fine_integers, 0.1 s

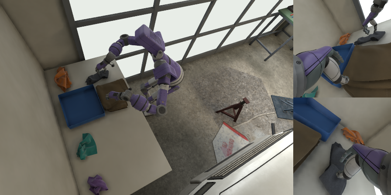R 597 -90 68, 0 0 -100, 99 14 0, 33, tips 15 23 124, 21 71 126, 4 71 125, -13 71 121. L 526 265 164, 15 -8 -99, -85 50 -17, 51, tips 15 -14 124, 21 -80 126, 4 -80 126, -12 -81 122. Base. Camera 562 938 1469, -22 -43 -87, -97 21 15
59655,-9040,6832,20615,23667,-31,3312,1499,2267,12435,2124,7087,12552,382,7071,12536,-1302,7066,12126,52620,26527,16374,-15141,26427,-2232,5146,1521,-1355,12424,2100,-8011,12567,378,-7991,12551,-1239,-8057,12169,0,0,0

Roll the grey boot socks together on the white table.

58805,-9178,6832,20879,23140,230,3687,1499,2067,12435,2124,7287,12552,382,7371,12536,-1202,7366,12126,52621,26532,16374,-15141,26427,-2232,5170,1543,-1337,12423,2096,-7956,12569,382,-7931,12549,-1235,-7985,12172,-2,-1,-1
